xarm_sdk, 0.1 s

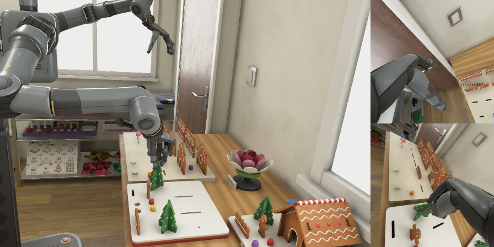R 382 -511 113, 4 5 -100, 81 58 6, 1, tips 17 36 123, 24 54 124, 6 53 125, -14 43 57. L 606 36 428, 0 0 -100, -100 0 0, 96, tips 17 13 122, 29 -106 123, 6 -107 125, -18 -107 121. Base. Camera 28 -1312 513, 46 84 -29, 88 -46 8
right.set_servo_cartesian([381.8, -510.5, 112.6, 176.6, -0.7, 125.5])
right.set_gripper_position(13)
right.move_thumb(16.9, 35.7, 123.1)
right.move_index(24.2, 54.4, 124.2)
right.move_middle(5.6, 53.0, 124.7)
right.move_ring(-13.5, 42.7, 56.5)
left.set_servo_cartesian([605.7, 35.9, 428.5, 180.0, 0.0, -90.0])
left.set_gripper_position(850)
left.move_thumb(16.9, 12.6, 122.0)
left.move_index(29.1, -106.0, 123.5)
left.move_middle(5.6, -106.9, 124.6)
left.move_ring(-18.0, -107.0, 121.0)
base.move(0.0, 0.0, 0.0)

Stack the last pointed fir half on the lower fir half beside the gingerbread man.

right.set_servo_cartesian([381.9, -510.7, 107.4, 176.5, -0.7, 125.5])
right.set_gripper_position(0)
right.move_thumb(17.9, 44.4, 120.7)
right.move_index(24.1, 50.3, 122.7)
right.move_middle(5.6, 48.2, 122.7)
right.move_ring(-13.4, 42.7, 56.4)
left.set_servo_cartesian([605.8, 35.9, 428.4, 180.0, 0.0, -90.0])
